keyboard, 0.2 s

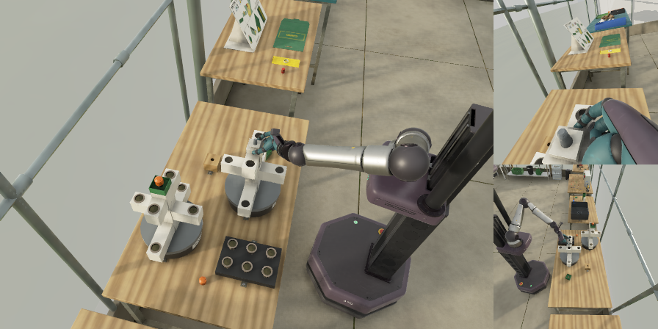R 60 1003 906, -74 65 18, 25 2 97, 35, tips 15 12 124, 16 79 125, 6 45 63, -10 43 56, -22 41 51. Base. Camera 1359, 2 78 63, 100 -2 0

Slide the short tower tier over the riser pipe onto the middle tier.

> f6 x15
